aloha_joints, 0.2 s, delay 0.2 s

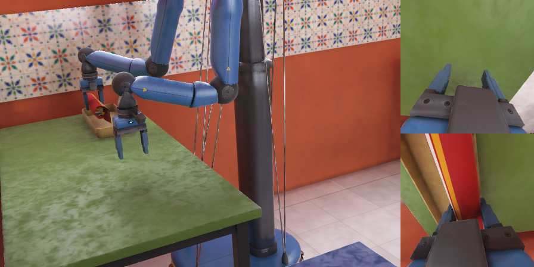R joints 39 11 95 0 -106 -129, 405 -483 91, 0 0 -100, 100 0 0, 55. L joints -10 -3 110 0 -107 -80, 411 158 82, 0 0 -100, -100 0 0, 72. Torso joints 746. Base. Camera 731 1545 607, -35 -88 -32, -91 40 -8
[-0.175, -0.047, 1.914, -0.005, -1.864, -1.394, 0.77, 0.686, 0.190, 1.660, -0.003, -1.849, -2.256, 0.59, 0.746, 0.000, 0.000, 0.000]

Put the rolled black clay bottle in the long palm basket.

[-0.174, -0.048, 1.915, -0.005, -1.864, -1.394, 0.77, 0.714, 0.131, 1.606, -0.003, -1.734, -2.285, 0.48, 0.746, 0.000, 0.000, 0.000]
